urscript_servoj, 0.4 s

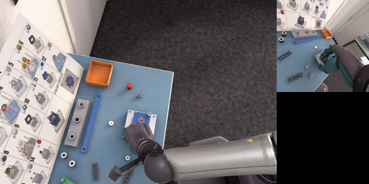R joints -4 19 -14 99 -37 56 92, 514 -162 125, 1 1 -100, 15 -99 0, 18, tips 15 31 125, 24 63 126, 7 63 126, -10 40 66, -22 39 60. Torso joints 610. Base. Camera 584 14 925, -15 -40 -91, -97 24 6
servoj([-0.0771, 0.3387, -0.2501, 1.7241, -0.6465, 0.9770, 1.6132])
rq_move(208)
set_thumb([0.015, 0.031, 0.125])
set_index([0.024, 0.063, 0.126])
set_middle([0.007, 0.063, 0.126])
set_ring([-0.010, 0.040, 0.066])
set_little([-0.022, 0.039, 0.060])
set_torso([0.610])
set_base([0.000, 0.000, 0.0000])

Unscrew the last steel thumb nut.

servoj([-0.0303, 0.5418, -0.3887, 1.4496, -0.3761, 1.4889, 2.1037])
set_thumb([0.015, 0.030, 0.125])
set_middle([0.007, 0.064, 0.126])
set_little([-0.022, 0.039, 0.059])
